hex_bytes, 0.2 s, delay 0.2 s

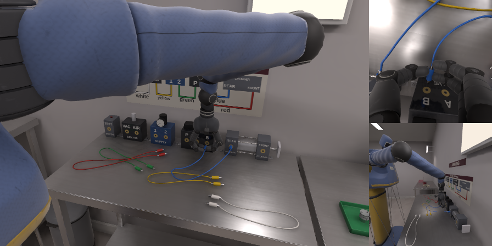R 100 591 964, 1 100 4, -99 0 13, 5, tips 0 -14 158, 15 13 160, -15 14 160. Base. Camera 636, 1 43 90, 100 -1 0

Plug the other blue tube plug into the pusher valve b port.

7B17F3801800834800FFF80082A7E68007D57E68007E37E9801801803
